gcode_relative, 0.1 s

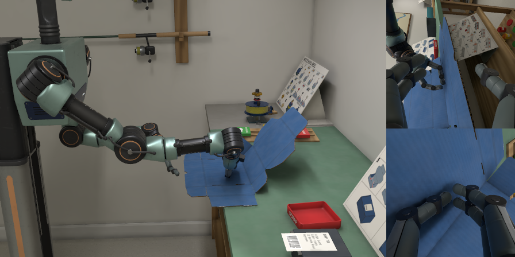R 645 -17 20, 8 71 -70, 33 64 69, 1, tips 0 -7 144, 12 11 147, -12 11 147. L 450 46 23, 46 -86 -21, -10 18 -98, 73, tips 0 46 146, 12 -44 147, -12 -44 147. Base. Camera 457 -1493 664, 3 95 -31, 100 -4 -2

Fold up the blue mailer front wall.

T1 G91 G1 X-0.4 Y-0.1 Z0.0 A0.0 B0.0 C0.0 S28.6
T1 M100 (thumb) 0.0 -1.8 0.2
T2 G91 G1 X9.3 Y-4.2 Z1.2 A0.0 B0.0 C0.0 S72.6
